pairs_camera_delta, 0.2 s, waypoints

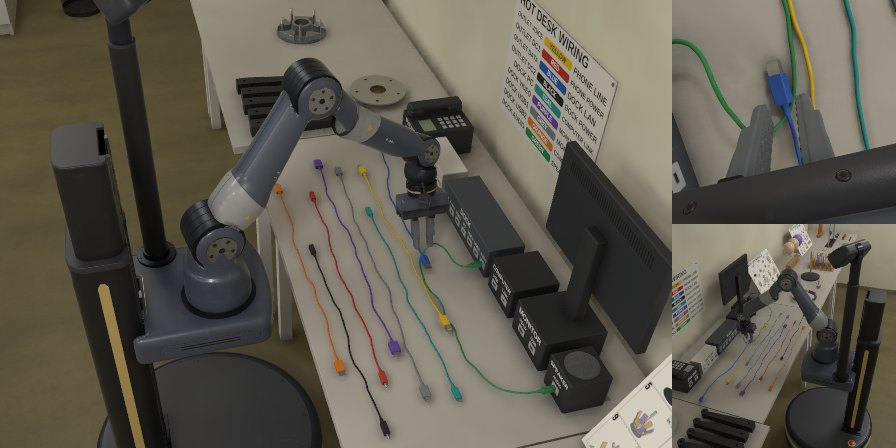R 201 42 1851, 7 92 40, -96 17 -22, 21. Base. Camera 1280, 2 -76 -65

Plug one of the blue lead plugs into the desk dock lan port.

position x=+3 y=+11 z=+2 rotation rx=+3.5 ry=-0.6 rz=+0.8 | base forward=+0 left=+0 turn_left=+0.0
